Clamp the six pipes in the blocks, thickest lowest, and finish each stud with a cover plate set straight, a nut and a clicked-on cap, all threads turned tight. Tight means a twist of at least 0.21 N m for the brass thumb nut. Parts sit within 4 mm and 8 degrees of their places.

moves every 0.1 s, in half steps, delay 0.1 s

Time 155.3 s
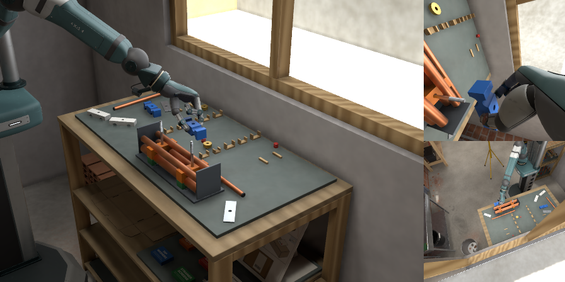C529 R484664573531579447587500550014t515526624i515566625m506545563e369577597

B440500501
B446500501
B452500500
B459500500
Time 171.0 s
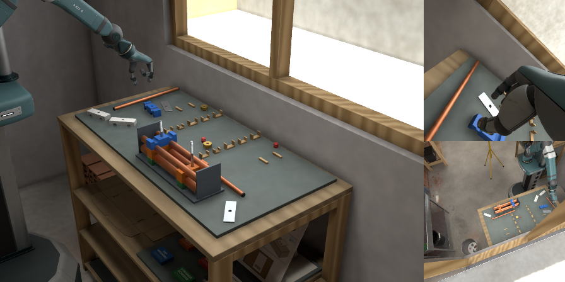C529 R434687710499600503585500553026t515518624i515575625m506544574e353581653

B530500501
B514500501
hold
hold
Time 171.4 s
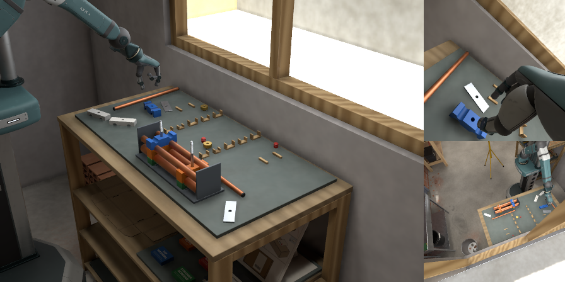C529 R440687702498600503585500553026t515518624i515575625m506544574e361581642

hold
hold
hold
hold
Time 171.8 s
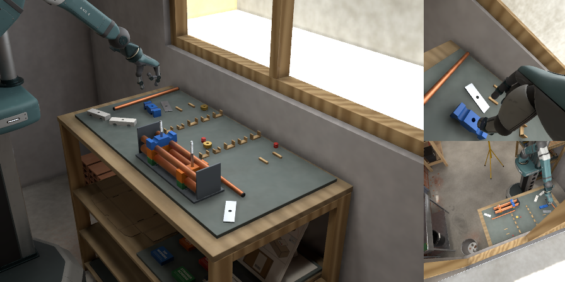C529 R440687702499600503585500553026t515518624i515575625m506544574e361581643

R501516497i500501500
R504534495
R505554493500502500500
R505562493
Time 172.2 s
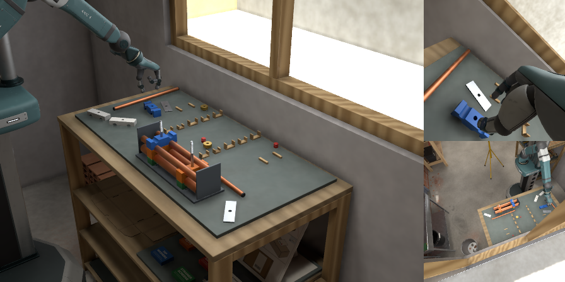C529 R441691702499600503585500553027t515518624i515576625m506544574e362582643

R505556493500502500500
R504540495500502500500
R503520496
hold
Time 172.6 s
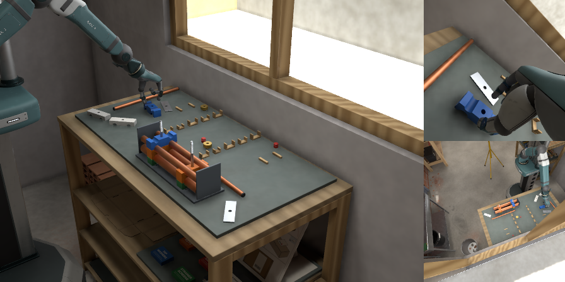C529 R442702701498600503585500552027t515518624i515576625m506544574e367588646

hold
hold
R500514500
R500530500
R500536500
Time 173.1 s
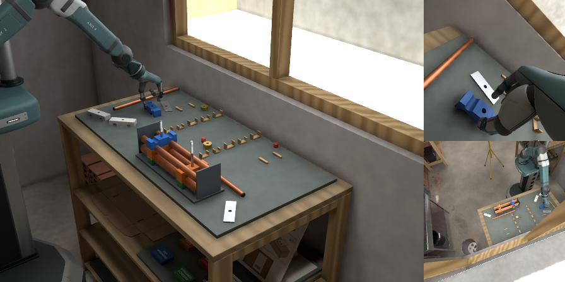C529 R442703701498600503585500552027t515518624i515576625m506544574e367589646

R499530498
R499516498
hold
R500500500
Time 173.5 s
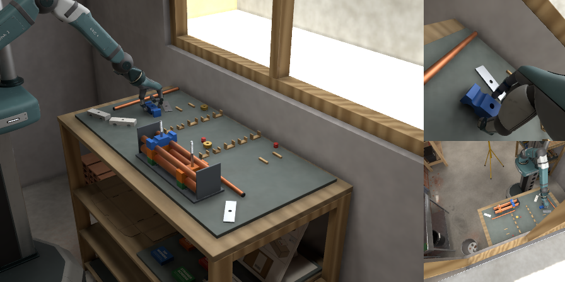C529 R442709700498600503585500552027t515518624i515576625m506544574e370593647

hold
Rt500505500i500496500
hold
hold
Rt500504500i500496500
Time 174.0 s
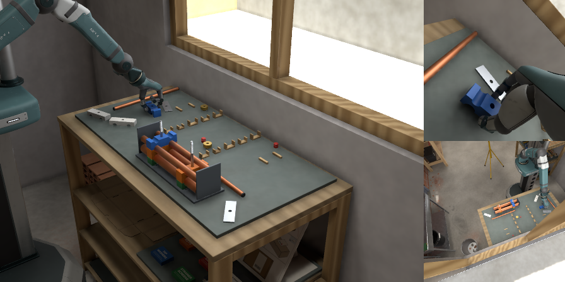C529 R442709700498600503585500552022t515522624i515573625m506544574e370593647

Rt500504500
Ri500497500
Rt500504500i500497500
Rt500504500i500497500
Rt500501500i500497500
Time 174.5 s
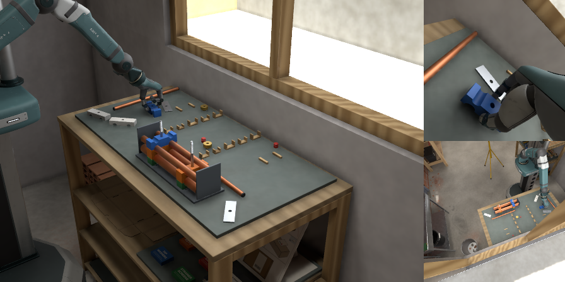C529 R442709700498600503585500552016t515525624i515569625m506544574e370593647

Rt500501500i500499500
Rt500505498i501496499m500500499
Rt500510497i501492498m500500497
R500498500t501511497i501491498
R500486500t501509498m500500497
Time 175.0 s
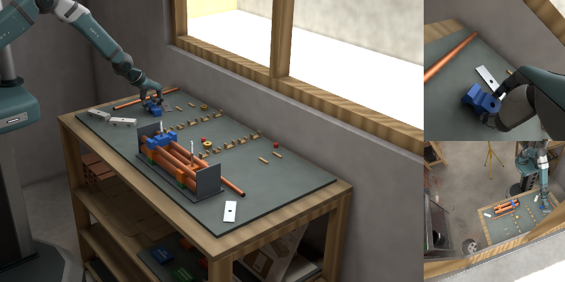C529 R442709700498600503585500552013t515527624i516568625m506544572e370593647

R502472495500502500500i501491498m500500497
R508458473500506500500m500500497
R519450445500510500500m500500497
R526450421500514500500
